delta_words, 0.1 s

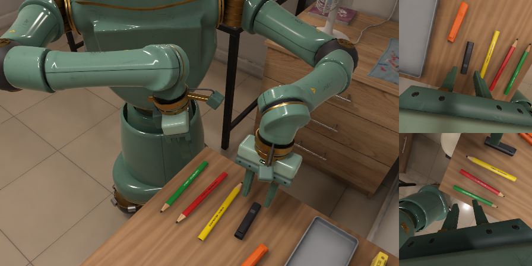R -25 540 495, 18 98 1, 3 0 -100, 32. L 123 579 394, -10 98 -15, -85 0 53, 38. Camera 644, 0 71 70, 100 -1 0

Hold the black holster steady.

R right 0 L left 1 down 14 near 1 close 3
